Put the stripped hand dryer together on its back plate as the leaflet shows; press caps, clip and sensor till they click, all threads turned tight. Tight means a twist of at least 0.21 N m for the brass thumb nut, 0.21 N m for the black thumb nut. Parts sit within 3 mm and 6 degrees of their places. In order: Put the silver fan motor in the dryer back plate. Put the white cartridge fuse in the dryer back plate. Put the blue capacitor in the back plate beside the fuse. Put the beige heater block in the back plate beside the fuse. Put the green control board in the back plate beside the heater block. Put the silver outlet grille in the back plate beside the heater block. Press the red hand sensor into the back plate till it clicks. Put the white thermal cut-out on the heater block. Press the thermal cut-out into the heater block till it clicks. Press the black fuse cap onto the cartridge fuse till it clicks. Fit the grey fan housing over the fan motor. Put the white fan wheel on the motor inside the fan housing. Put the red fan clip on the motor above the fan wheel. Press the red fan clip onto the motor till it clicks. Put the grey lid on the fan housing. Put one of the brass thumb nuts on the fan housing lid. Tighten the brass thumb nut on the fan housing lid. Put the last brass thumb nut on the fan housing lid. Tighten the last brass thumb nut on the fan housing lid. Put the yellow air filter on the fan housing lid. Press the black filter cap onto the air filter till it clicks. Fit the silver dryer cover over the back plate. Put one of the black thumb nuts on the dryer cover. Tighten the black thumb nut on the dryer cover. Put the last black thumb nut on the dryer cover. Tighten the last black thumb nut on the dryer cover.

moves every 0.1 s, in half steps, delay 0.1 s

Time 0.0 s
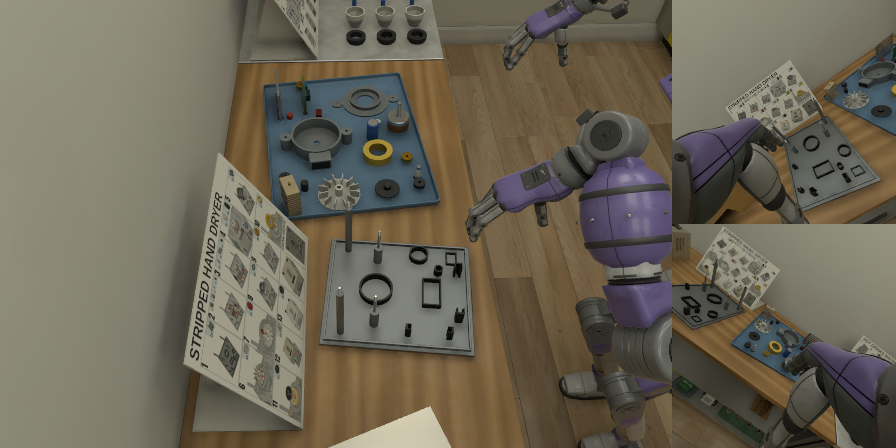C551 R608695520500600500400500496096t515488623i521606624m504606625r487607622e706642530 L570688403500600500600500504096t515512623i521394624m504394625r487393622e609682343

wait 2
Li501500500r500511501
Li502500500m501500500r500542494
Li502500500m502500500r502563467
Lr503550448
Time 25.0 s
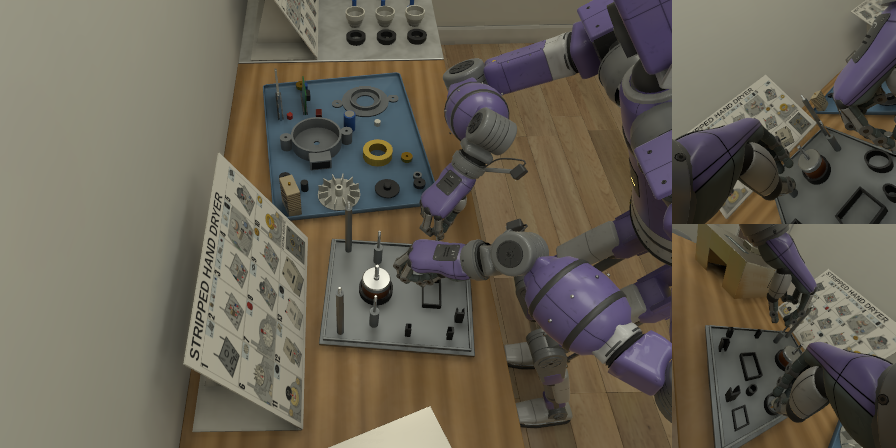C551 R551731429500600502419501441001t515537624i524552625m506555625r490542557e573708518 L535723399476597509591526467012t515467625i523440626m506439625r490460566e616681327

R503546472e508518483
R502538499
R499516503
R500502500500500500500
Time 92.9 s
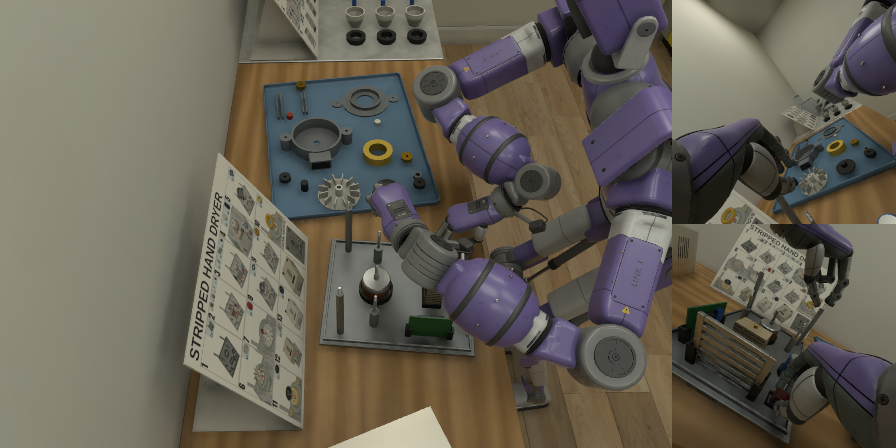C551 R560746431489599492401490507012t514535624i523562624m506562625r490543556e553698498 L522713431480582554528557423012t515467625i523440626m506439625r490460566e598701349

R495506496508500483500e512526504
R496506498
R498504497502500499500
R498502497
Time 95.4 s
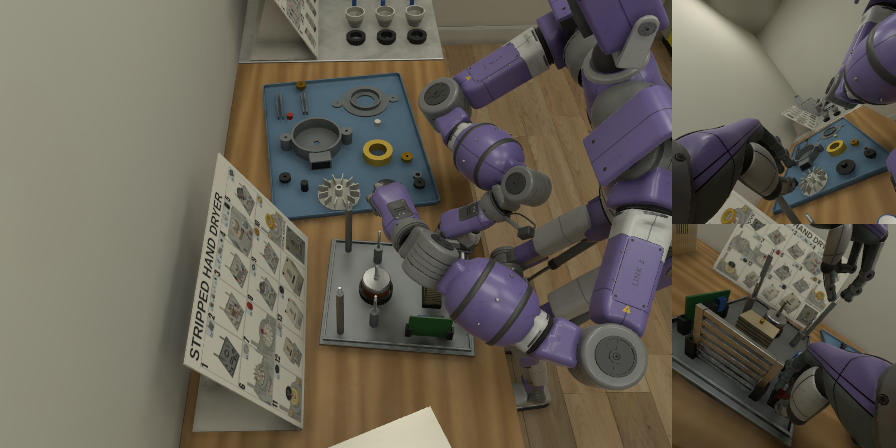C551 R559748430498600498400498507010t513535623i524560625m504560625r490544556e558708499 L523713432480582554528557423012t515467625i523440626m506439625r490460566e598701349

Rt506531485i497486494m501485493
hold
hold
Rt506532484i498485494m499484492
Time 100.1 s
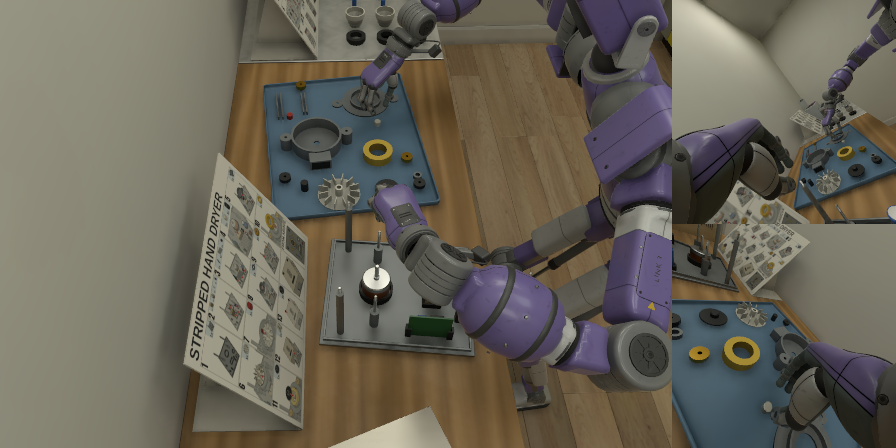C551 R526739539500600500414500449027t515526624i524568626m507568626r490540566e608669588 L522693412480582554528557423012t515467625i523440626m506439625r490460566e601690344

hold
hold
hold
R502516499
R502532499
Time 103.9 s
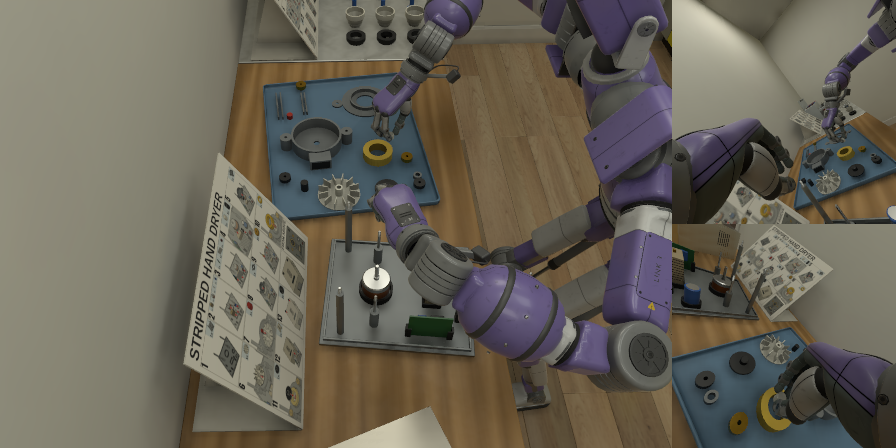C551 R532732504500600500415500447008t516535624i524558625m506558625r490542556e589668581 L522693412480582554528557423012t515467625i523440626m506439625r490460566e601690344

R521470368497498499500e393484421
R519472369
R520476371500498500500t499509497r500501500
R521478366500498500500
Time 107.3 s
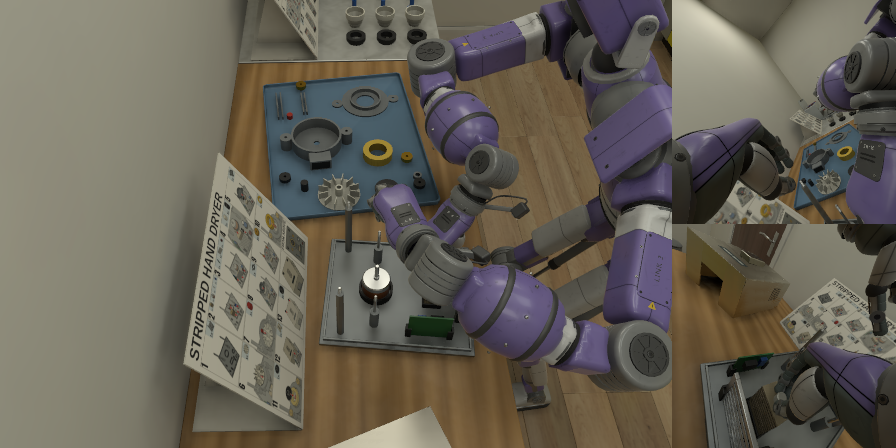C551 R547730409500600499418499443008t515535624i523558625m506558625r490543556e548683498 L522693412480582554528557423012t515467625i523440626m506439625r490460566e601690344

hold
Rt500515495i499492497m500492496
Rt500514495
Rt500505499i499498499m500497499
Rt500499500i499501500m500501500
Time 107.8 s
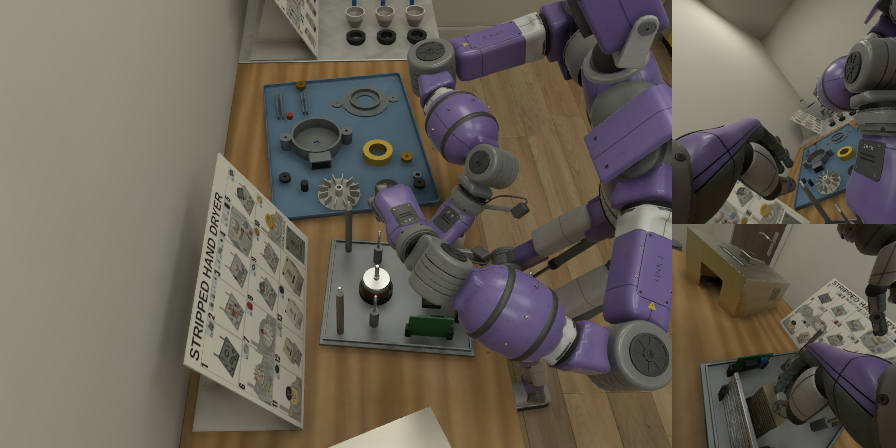C551 R547730409500600499418499443007t514535624i524557625m506558625r490543556e548683498 L522693412480582554528557423012t515467625i523440626m506439625r490460566e601690344

Rt500498500i500502500m500502500
Rt500498500i500502500m500502500
Rt500498500i500503500m500503500
Rt500496500i500504500m500504500
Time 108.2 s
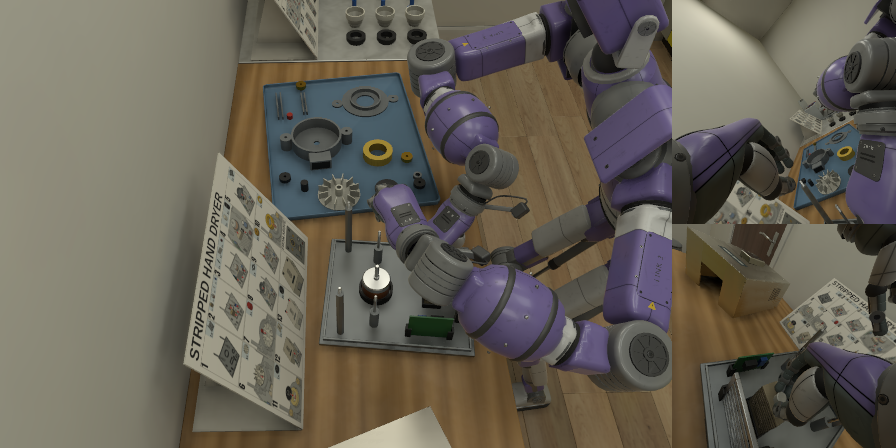C551 R547730409500600499418499443013t514532624i524560625m506560625r490543556e548683498 L522693412480582554528557423012t515467625i523440626m506439625r490460566e601690344

Rt500497500i500505500m500504500r500499502
Rt501498500m500503500r500498506
Rr500497507
Rr500498506
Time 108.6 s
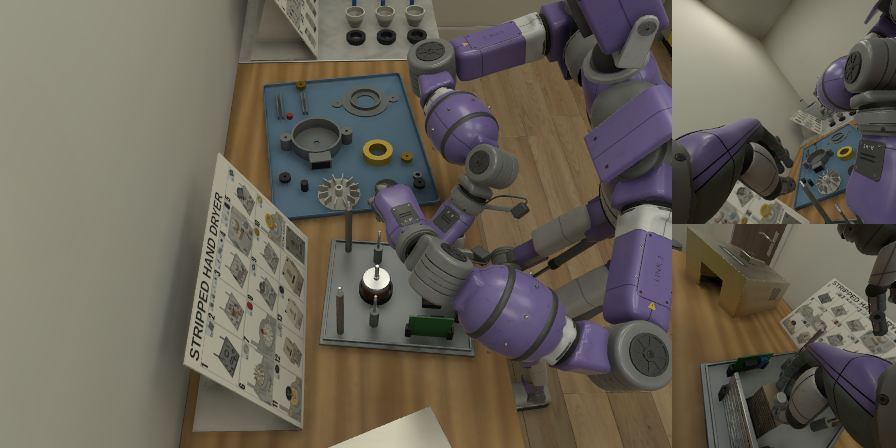C551 R547730409500600499418499443021t515529624i524565625m506565625r490542560e548683498 L522693412480582554528557423012t515467625i523440626m506439625r490460566e601690344

R500496500502500499500r500499504
R501492502503500501500t500499500
R502486499503500501500r500500502
R502486499
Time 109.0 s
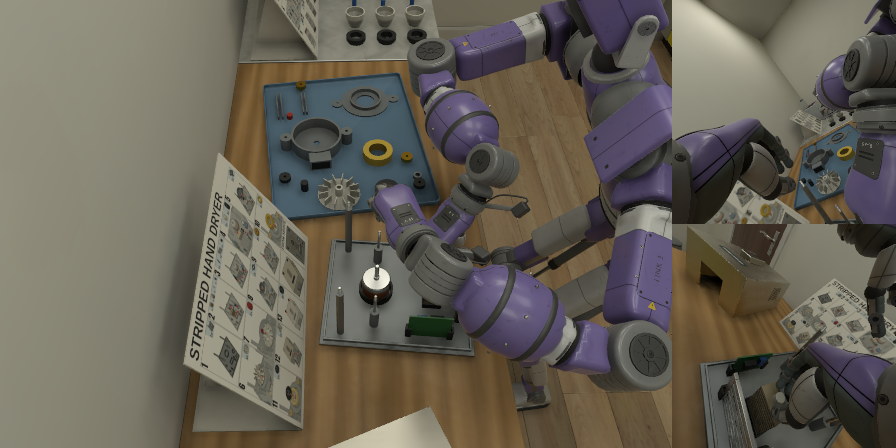C551 R547729410499600500418500443021t515529624i524565625m506565625r490540565e548682498 L522693412480582554528557423012t515467625i523440626m506439625r490460566e601690344

hold
hold
hold
Rt500504500i500496500m500495500
hold
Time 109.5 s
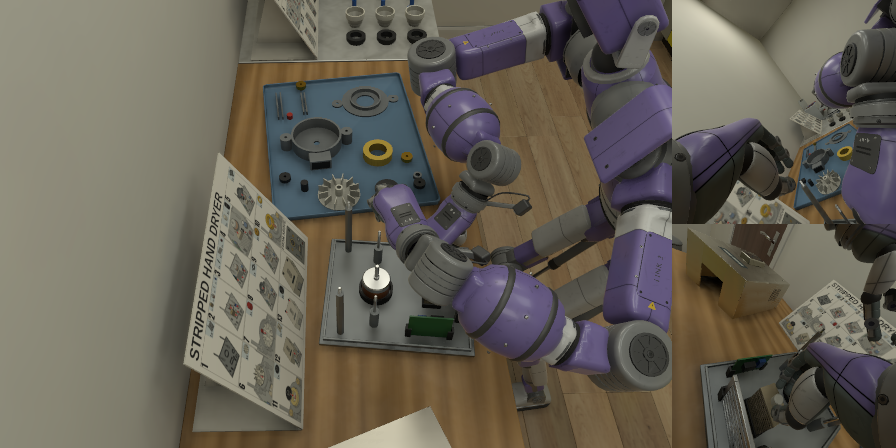C551 R547727409500600500418500443022t515528624i524565625m506565625r490540566e548681497 L522693412480582554528557423012t515467625i523440626m506439625r490460566e601690344

Ri500496500m500495500
Rt500503500i500496500m500495500
Rt500503500i500496500m500495500
Rt500503500i500496500m500497500
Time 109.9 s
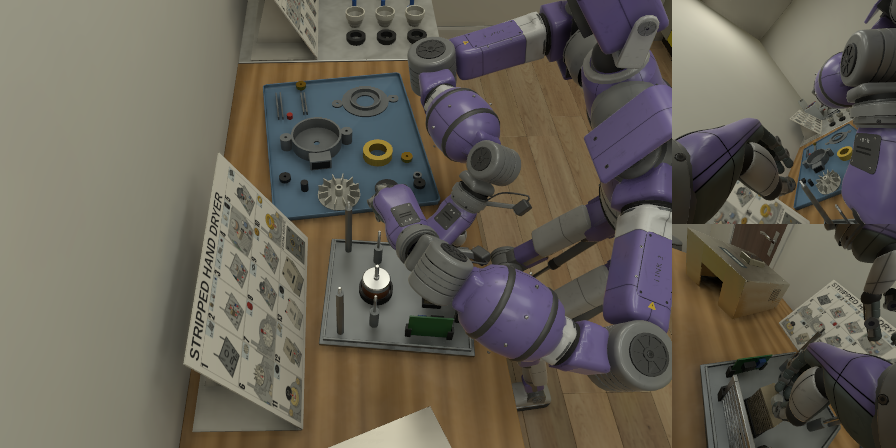C551 R547727409500600500418500443011t515533624i524560625m506558625r490540566e548681497 L522693412480582554528557423012t515467625i523440626m506439625r490460566e601690344

Rt500503500i500497500m500499500
Rt500503500i500498500m500501500
Rt500502499m500498499
Rt500504498i499498499m500496498r500500498
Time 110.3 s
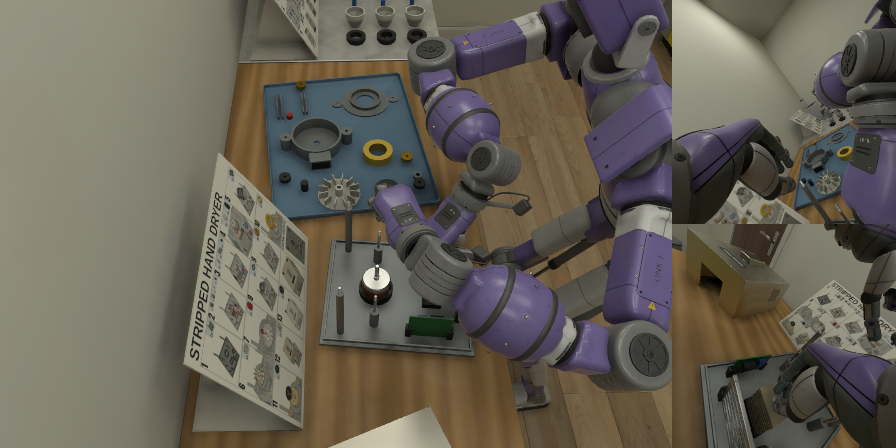C551 R547727410500600500418500443005t515537624i524556625m506556625r490540566e548681497 L522693412480582554528557423012t515467625i523440626m506439625r490460566e601690344

Rt500506498i499497499m500495498r500500497
Rt500506499i499496499r500500497
Rt501505499i500497499r500500497
Rt500497502i501502501m500504502r500500503
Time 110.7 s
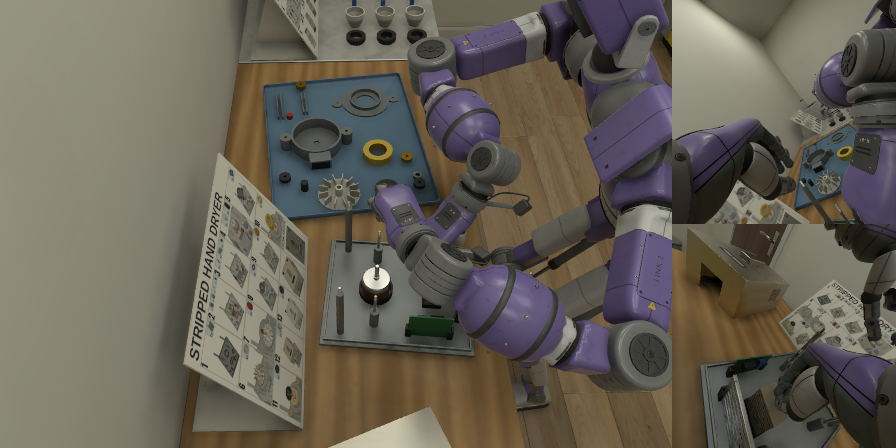C551 R547727410500600500418500443000t515542622i523553624m506552623r490540563e548681497 L522693412480582554528557423012t515467625i523440626m506439625r490460566e601690344

Rt500498501i501501500m500502501r500500502
R500504500t499496502i501502501m500503502r500500503
R500506500m500501501
R500508500
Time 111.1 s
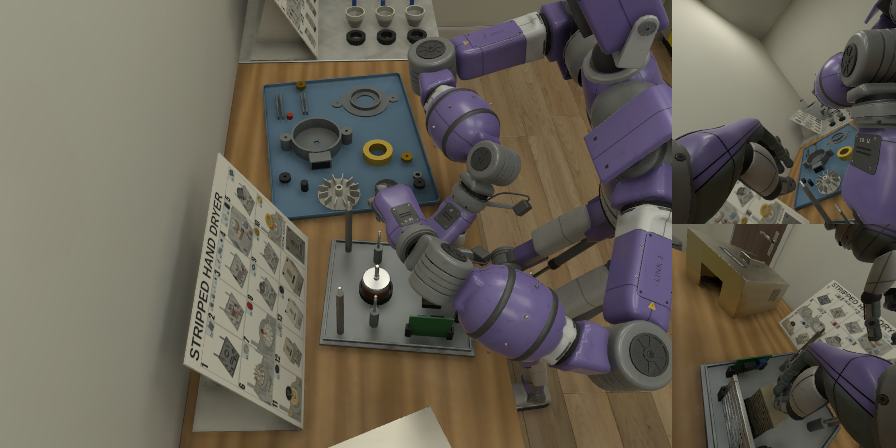C551 R547727409499600500418500443001t515539624i524555625m506554625r490540565e548681497 L522693412480582554528557423012t515467625i523440626m506439625r490460566e601690344

R501510502m500502501
R501512502m500503501
R501512502m500504502
R501514502t500501500
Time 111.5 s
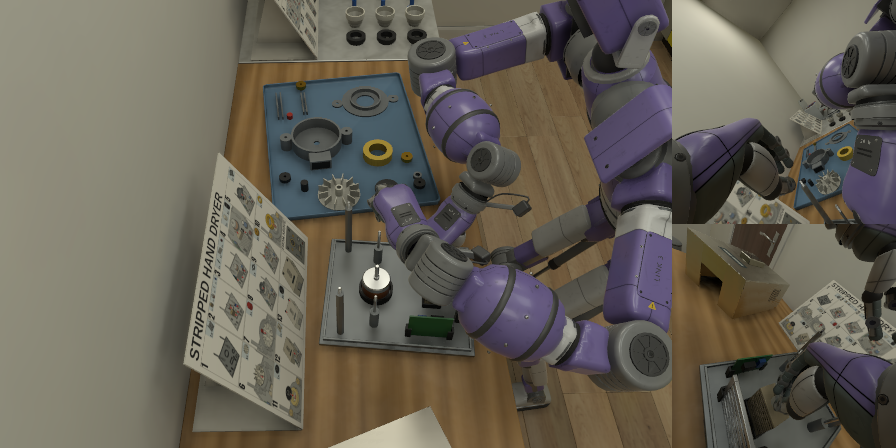C551 R547728409499600500418499443002t515537625i524555625m506553623r490540566e548681497 L522693412480582554528557423012t515467625i523440626m506439625r490460566e601690344

R504516502m500504503
R504518502m500505504
Rt501501499
R502522503m501506504
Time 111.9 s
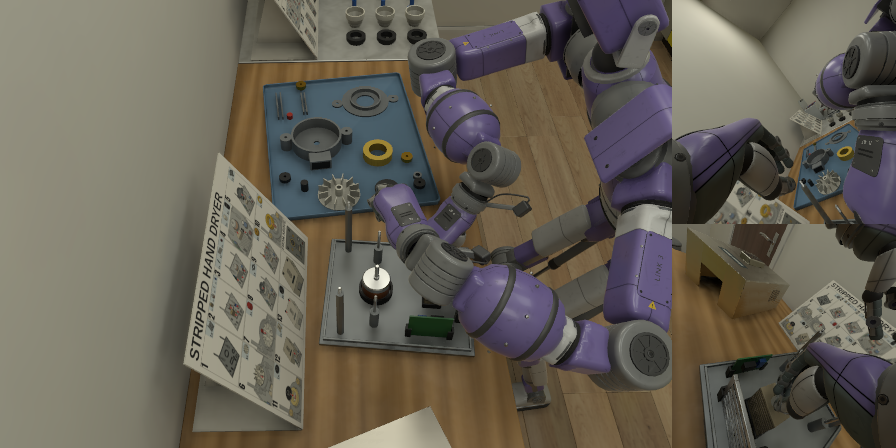C551 R547728409499600500418499443002t515538625i524555625m506553623r490540566e548682497 L522693412480582554528557423012t515467625i523440626m506439625r490460566e601690344

Rm501506505
R504522502m501507505
Rm501508506
hold
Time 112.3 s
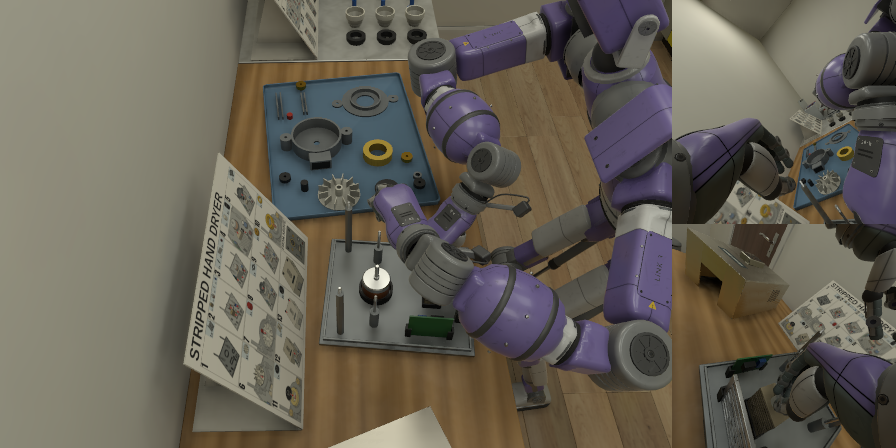C551 R547728409498600500418499443002t515537624i524555625m506553623r490540566e548682497 L522693412480582554528557423012t515467625i523440626m506439625r490460566e601690344

Rt500503499i499498499m500504503
R504518502t501507498i499497499m500501501r500500498
R501512502t501509497i499496498m500500501r500500497
R501504502t501509497i499496499m500499501r500500497
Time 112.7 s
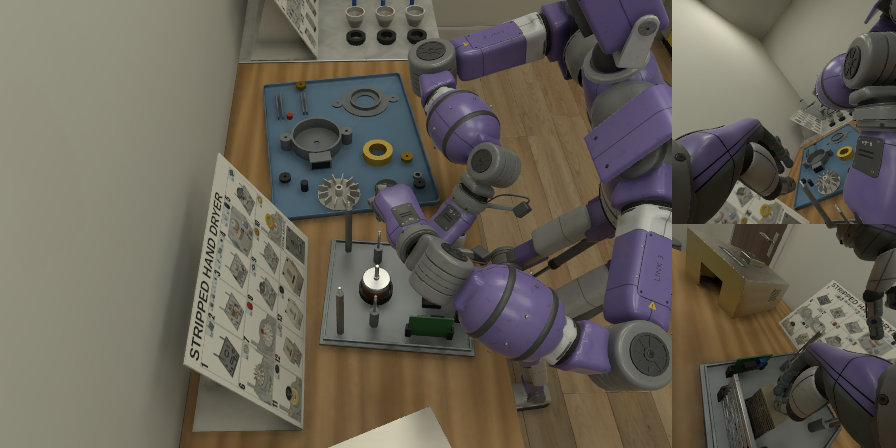C551 R547728409499600500418499443000t515539624i523554625m506554622r490540565e548682497 L522693412480582554528557423012t515467625i523440626m506439625r490460566e601690344

R501496502t501509497r500500497
R501494502t501505498i499499499
Rt500497500i500504500m500505501r500500501
R500498500t500488502i501510501m500510502r500500504
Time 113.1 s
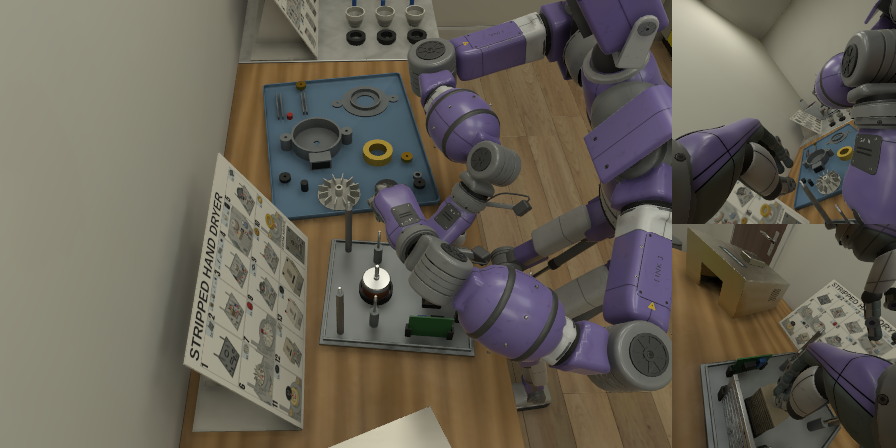C551 R547727410500600500418500443000t515543622i523553624m506553624r490540561e548682497 L522693412480582554528557423012t515467625i523440626m506439625r490460566e601690344

Rt500485502i501511501m500511501r500500504
Rr500500503
Ri500504500
hold
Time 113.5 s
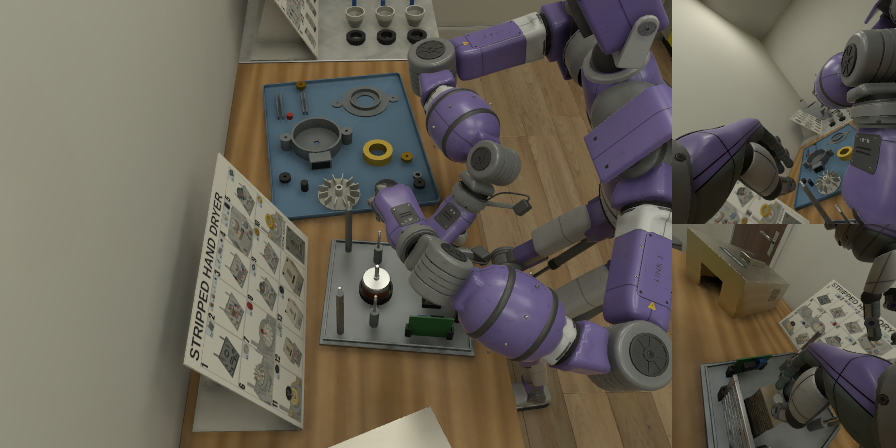C551 R547727410500600500418500443020t515529624i524564625m506565625r490540566e548681497 L522693412480582554528557423012t515467625i523440626m506439625r490460566e601690344

hold
R500504500
R500510500
R500514500
R500516500
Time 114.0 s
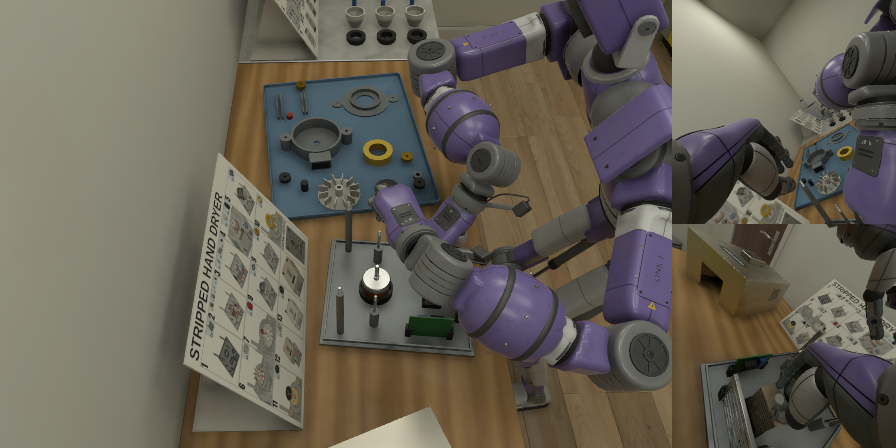C551 R547728410500600500418500443022t515528624i524565625m506565625r490540566e548682497 L522693412480582554528557423012t515467625i523440626m506439625r490460566e601690344

R500512500
hold
hold
Rt500502500i500498500m500498500
Rt500504500i500495500m500496500
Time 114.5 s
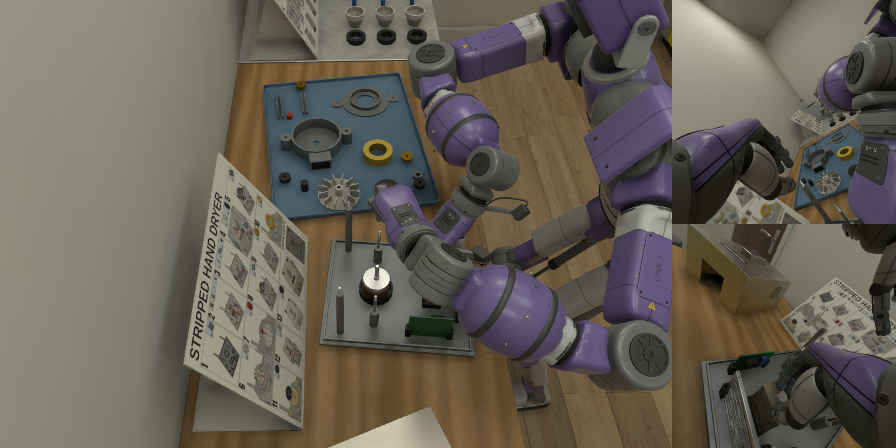C551 R547730409500600500418500443022t515528624i524565625m506565625r490540566e549683497 L522693412480582554528557423012t515467625i523440626m506439625r490460566e601690344

Rt500504500
Rt500504500i500495500m500496500
Rt500503500i500495500m500496500
Rt499503500m500496500
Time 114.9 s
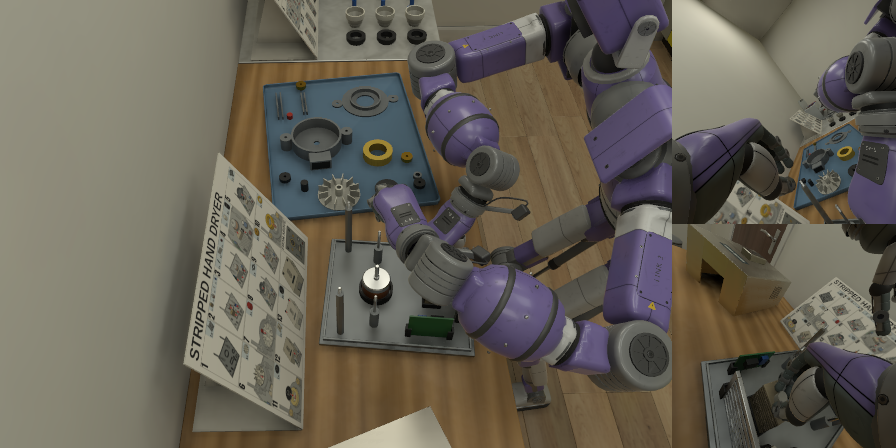C551 R547730409500600500418500443012t516533624i524560625m506560625r490540566e549683497 L522693412480582554528557423012t515467625i523440626m506439625r490460566e601690344

Rt499501500i500499500m500499500
Rt500506498i499497499m500498499r500500499
Rt501514495i498493497m500495497r500500497
Rt502519493i498490496m500491496
Rt502517494r500500497
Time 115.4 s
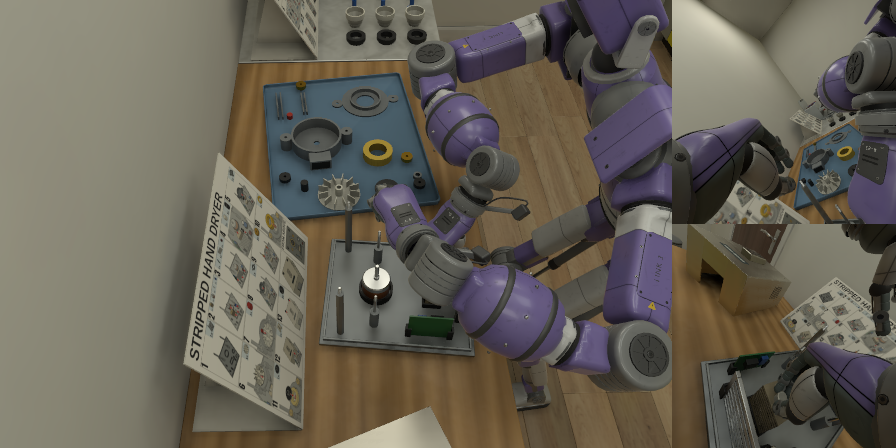C551 R547730409500600500418500443009t515535624i524558625m506559625r490540565e549683497 L522693412480582554528557423012t515467625i523440626m506439625r490460566e601690344

Rt502517494m499491496r500500497
Rr500500497
Rr500500497
hold
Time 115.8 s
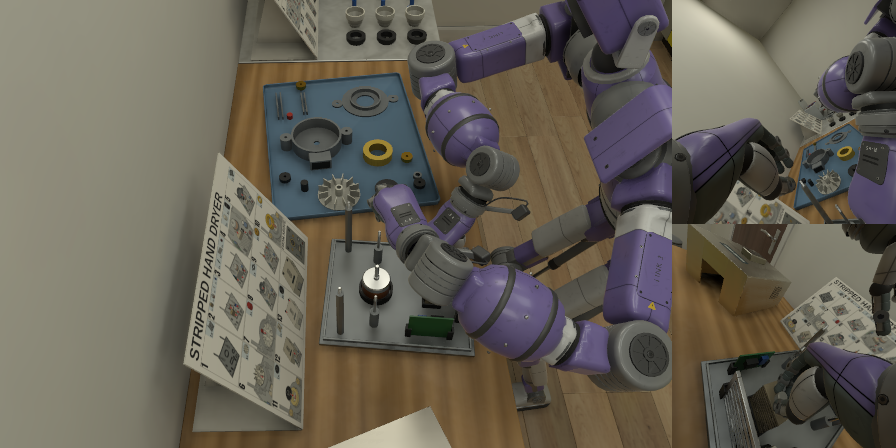C551 R547730409500600500418500443007t515536624i524557625m506558625r490540561e549683497 L522693412480582554528557423012t515467625i523440626m506439625r490460566e601690344

Rr500501497
R500494500
R500490500
Rr500501499
R500496500
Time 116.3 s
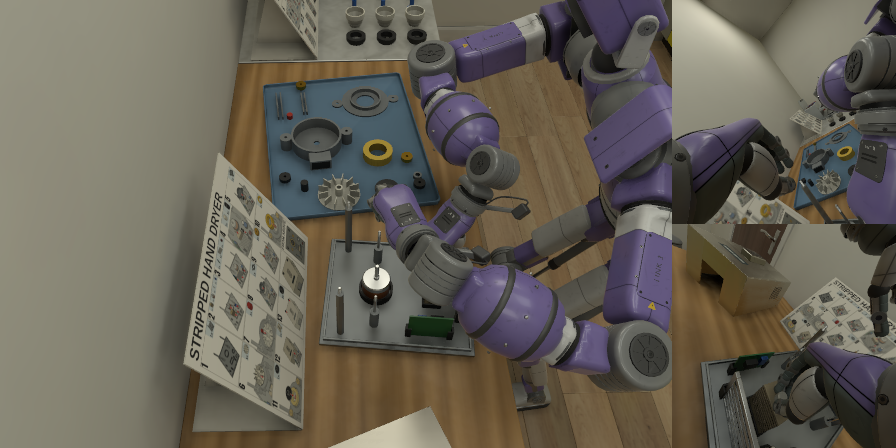C551 R547730410500600500418500443007t516536624i524557625m505558625r490541557e548683497 L522693412480582554528557423012t515467625i523440626m506439625r490460566e601690344

hold
Rr500501499
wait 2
R500504500
R500508500e498498501
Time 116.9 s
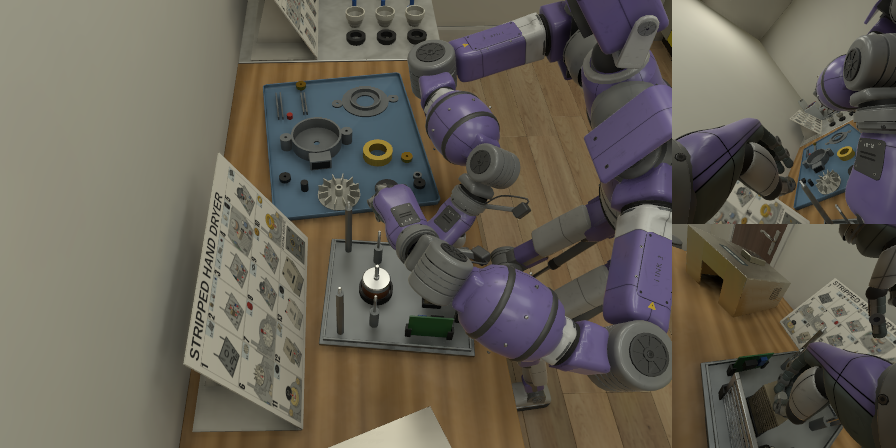C551 R547729409500600500418500443007t516536624i524557625m505558625r490543556e548683497 L522693412480582554528557423012t515467625i523440626m506439625r490460566e601690344

R500508500
hold
hold
hold
Rt501513496i498493498m500493497
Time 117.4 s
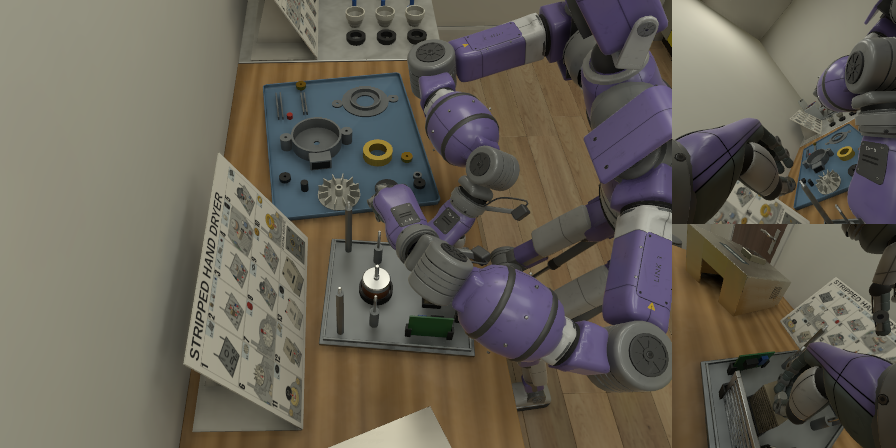C551 R547730409500600500418500443007t515536624i524557625m505558625r490543556e548683497 L522693412480582554528557423012t515467625i523440626m506439625r490460566e601690344

Rt500504499i499498499m500498499
Rt500499500i500501500m500501500
Rt500499500
Rt500499500i500502500m500502500
Rt500498500i500502500m500502500
Rt500494500i500507500m500506500r500499502
Rt500493500i500507500m500506500r500499505
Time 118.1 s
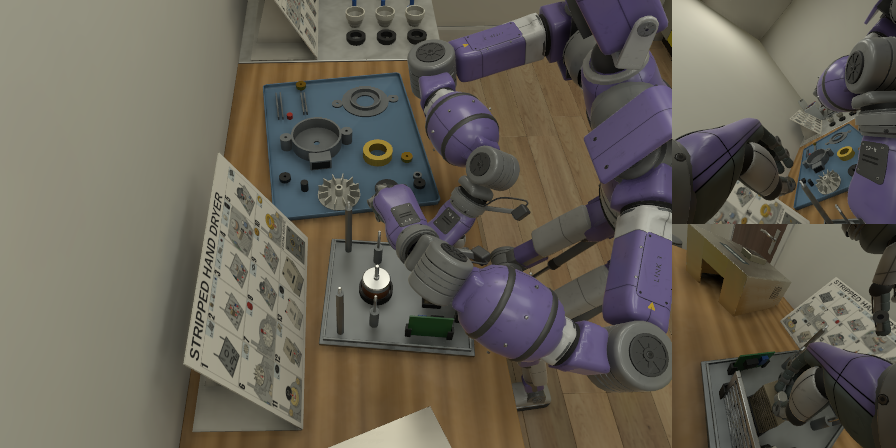C551 R547730409500600500418500443014t515532624i524560625m506561625r490543556e548683497 L522693412480582554528557423012t515467625i523440626m506439625r490460566e601690344

Rt500495500r500499505
Rm501502500r500499506
R500496500r500499505 L498500504
R500474500r500499504 L485504517496492498500
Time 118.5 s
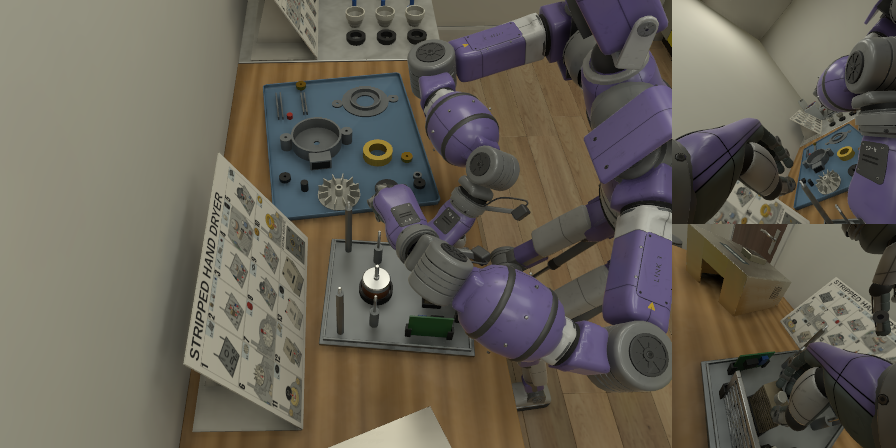C551 R547730409500600500418500443025t515527624i524567625m506567625r490541563e548683497 L522693412480582554528557423012t515467625i523440626m506439625r490460566e601690344

R498452508498498501500 L469508536493480493500t500502500i500498500m500498500
R490448540494496506500t500505499i500498499m500498499 L446514565488464489500
R478458578491496513500t500501500i500498500m500498500r500500501e488480593 L428520588484452486500
R469478612487494517500t500502500m500499500e496492635 L421522602483448485500t500502500i500498500m500499500
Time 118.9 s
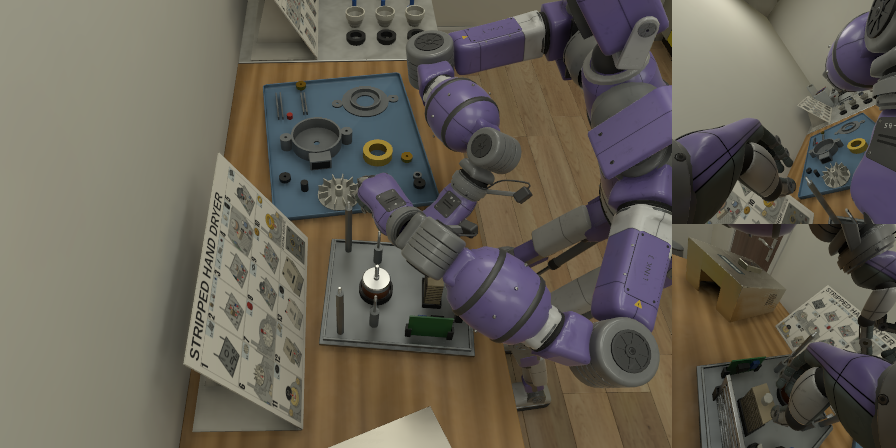C551 R546722414497600498419496442022t515529624i524566625m506566624r490540566e547679501 L514695421477587545545550426016t515469625i523438626m506438625r490460566e596690345

R464494627484492520500t501507498i499496499m500497499r500500498e514504660 L423524603483446485500i500498500m500498500
R464504634482492521500t500499500i499500500m500500501r499500500e536514676 L428528603483444485500t500502500i500498500
R464504634482492521500t500503500i500498500m500498500r500500499e559516678 L429530602486444485500i500498500m500498500e393522611
R464506634484492520500t499497502i501501501m500500501r500500501e583514675 L434538601487444482500t500502500i500498500m500498500
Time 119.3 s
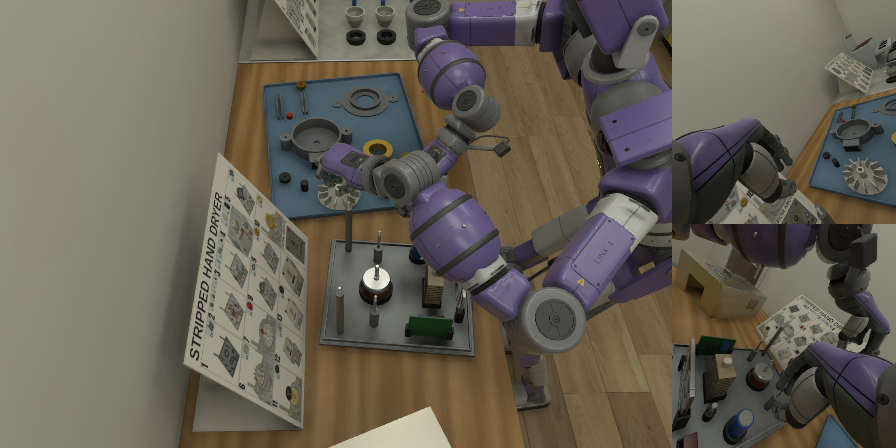C551 R539720436484598487423480440016t516532623i523563625m506564624r490540565e549679532 L500700438475593527572536440019t515470625i523436626m506436625r490460566e575691358

R462506638482492521500t500500501m500499500e609506672 L438548603487442482500
R462508638482492521500t500507498i500496499m500495499r500500499e629500655 L449556603488444481500t501502500i500498500m500498500
R464510637482492521500t500501500i500499500m500499500r500500501e640496631 L460564601490444480500t501502500m500498500
R464510630482492521500t500505499i499497499m500498499r500500499e635490601 L468572599492444477500t500503500i500498500m500498500
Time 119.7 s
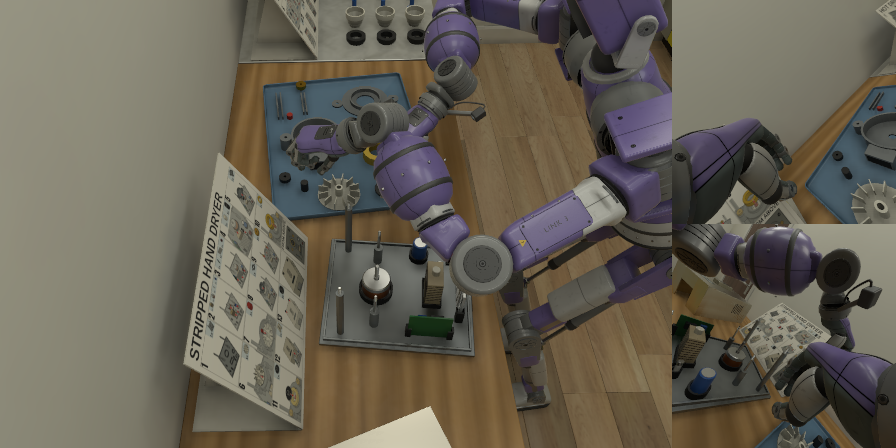C551 R530721467470591473432459439013t515534623i524562625m506561625r490540565e570681566 L487711461483598509595519474024t515472625i523434626m506434625r490460566e557694385

R463510625481494519500t500498502i500500501m500499501r500500501e624488576 L473580600494444475500
R472508601485494514500t500501500i500499500m500499500 L480582591494450480500t500502500i500498500m500498500
R480506577489496512500t501507498i500496499m500495499r500500499 L484584579494456483500e497480634
R490502540t500499500i500499500m500500501r500500501 L489572547496472490500e500478583
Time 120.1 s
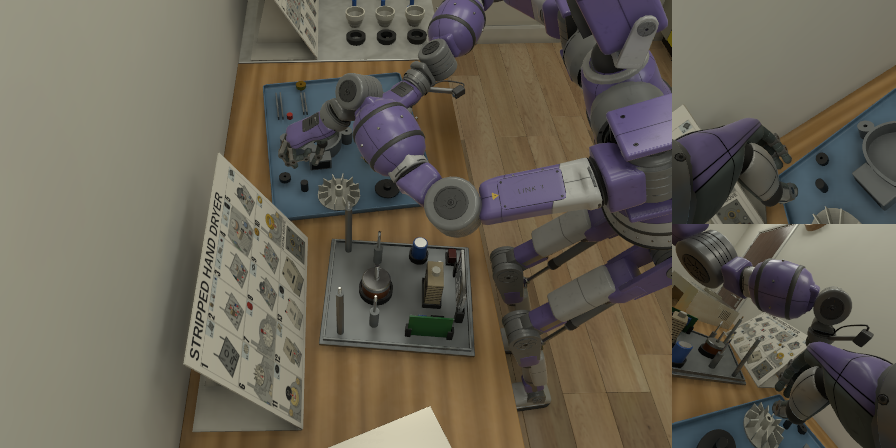C551 R523722489461583461441445441011t515534624i524561625m506560625r490540566e594679583 L482727479497600501600503510029t515475625i523431626m506431625r490460566e551694416

R495502515t499498501m500501501 L494558516e499488529
Rr500500501 L499536498
R499500498500500500500 L501514497
L501502502
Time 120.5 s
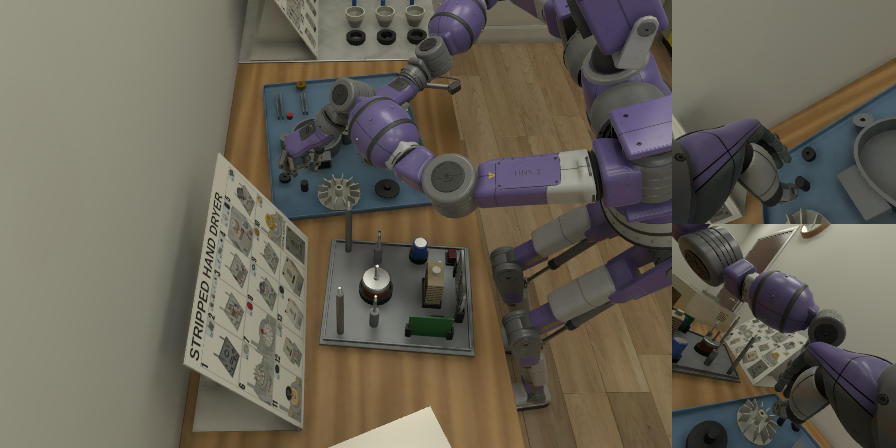C551 R522723493459582460442443442012t515534625i524560625m507560626r490540566e599679584 L481737483500600500598500518030t515475625i523431626m506431625r490460566e551691426

hold
hold
hold
L500516500e498498501
L501532502501500497500e498496501
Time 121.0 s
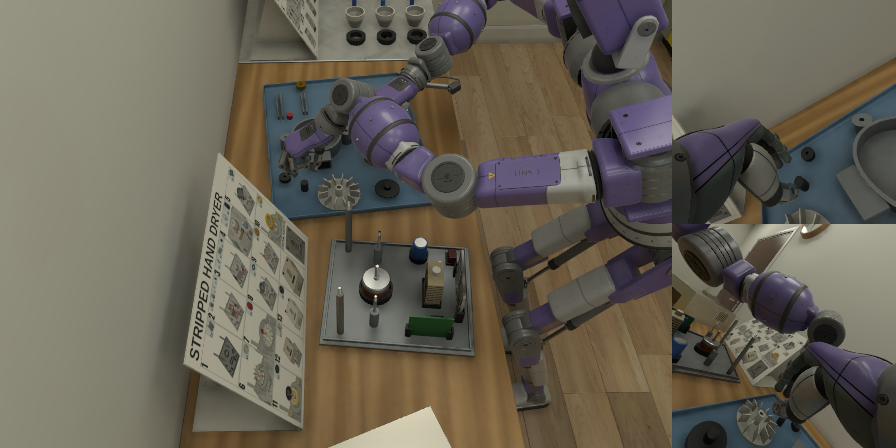C551 R522723493459582460442443442012t515534625i524560625m507560626r490540566e599679584 L481737483500600500598500518030t515475625i523431626m506431625r490460566e551692426

L500540500e499496503
L500538500e499496503
L500536500e499496503
L500532500e498496504
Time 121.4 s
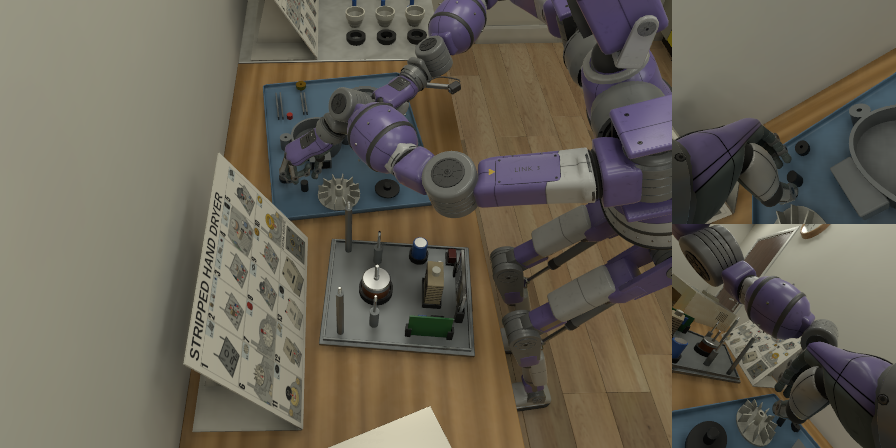C551 R522723493459582460442443442012t515534625i524560625m507560626r490540566e599679584 L481744483501600500598499518030t515475625i523431626m506431625r490460566e551691427

L500518500
hold
hold
Lt500496500i500504500m500502500
